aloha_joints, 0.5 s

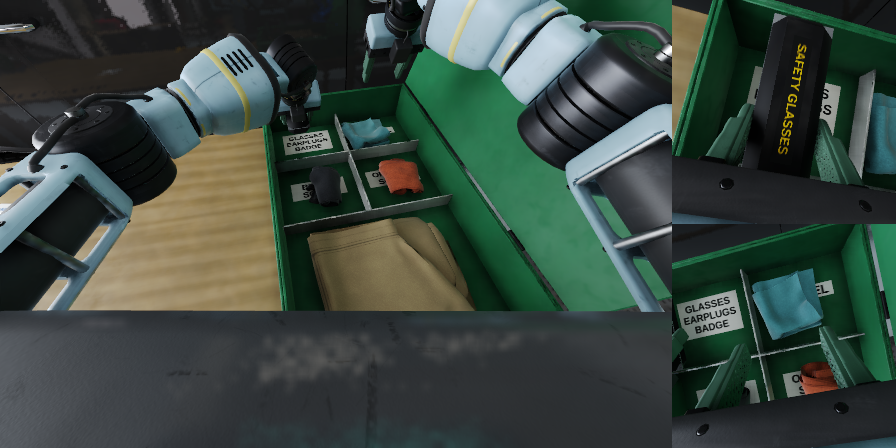R joints 115 6 -77 38 -107 77 19, 745 -105 238, 41 9 -91, 22 -98 1, 66. L joints 106 7 -86 49 -125 70 61, 743 106 128, 53 12 -84, 23 -97 1, 55. Torso joints 441. Base. Head 0 58. Camera 164 0 518, 53 0 -85, 0 -100 0
[1.848, 0.124, -1.505, 0.856, -2.183, 1.218, 1.065, 0.50, 2.012, 0.101, -1.349, 0.662, -1.870, 1.339, 0.334, 0.60, 0.441, 0.000, 0.000, 0.000, 0.002, 1.010]

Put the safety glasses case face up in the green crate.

[1.780, 0.081, -1.526, 0.759, -2.212, 1.129, 1.057, 0.44, 2.012, 0.102, -1.349, 0.663, -1.870, 1.339, 0.335, 0.60, 0.441, 0.000, 0.000, 0.000, 0.002, 1.009]
